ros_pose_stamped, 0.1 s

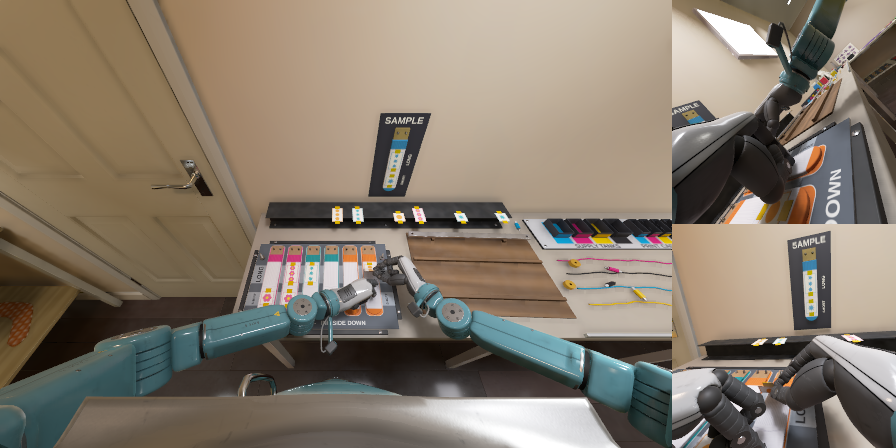R 422 -118 50, 30 74 -60, 95 -18 26, 0, tips 16 39 123, 17 50 124, 7 45 63. L 364 -100 18, 30 -51 -81, -40 70 -59, 0, tips 21 -44 80, 17 -49 125, 6 -44 75. Base. Head 0 50. Camera 111 0 628, 64 0 -77, 0 -100 0
right_pose: {position: {x: 0.4219, y: -0.1183, z: 0.0496}, orientation: {x: -0.651, y: -0.612, z: -0.408, w: 0.186}}
right_gripper: {position: 0.0000}
right_thumb: {thumb_x: 0.0155, thumb_y: 0.0389, thumb_z: 0.1235}
right_index: {index_x: 0.0174, index_y: 0.0497, index_z: 0.1241}
right_middle: {middle_x: 0.0065, middle_y: 0.0449, middle_z: 0.0629}
left_pose: {position: {x: 0.3636, y: -0.1004, z: 0.0184}, orientation: {x: -0.246, y: 0.919, z: -0.298, w: 0.083}}
left_gripper: {position: 0.0000}
left_thumb: {thumb_x: 0.0215, thumb_y: -0.0444, thumb_z: 0.0802}
left_index: {index_x: 0.0170, index_y: -0.0490, index_z: 0.1249}
left_middle: {middle_x: 0.0059, middle_y: -0.0435, middle_z: 0.0748}
base: {forward: 0.0000, left: 0.0000, turn_left: 0.000}
head: {pan: 0.001, tilt: 0.872}

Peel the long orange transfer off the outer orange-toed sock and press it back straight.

right_pose: {position: {x: 0.4218, y: -0.1183, z: 0.0486}, orientation: {x: -0.649, y: -0.614, z: -0.408, w: 0.187}}
right_thumb: {thumb_x: 0.0172, thumb_y: 0.0464, thumb_z: 0.1212}
right_index: {index_x: 0.0191, index_y: 0.0421, index_z: 0.1210}
right_middle: {middle_x: 0.0065, middle_y: 0.0450, middle_z: 0.0628}
left_pose: {position: {x: 0.3628, y: -0.1020, z: 0.0174}, orientation: {x: -0.246, y: 0.919, z: -0.297, w: 0.082}}
left_thumb: {thumb_x: 0.0214, thumb_y: -0.0445, thumb_z: 0.0802}
left_index: {index_x: 0.0164, index_y: -0.0496, index_z: 0.1251}
left_middle: {middle_x: 0.0059, middle_y: -0.0435, middle_z: 0.0747}
head: {pan: 0.000, tilt: 0.871}
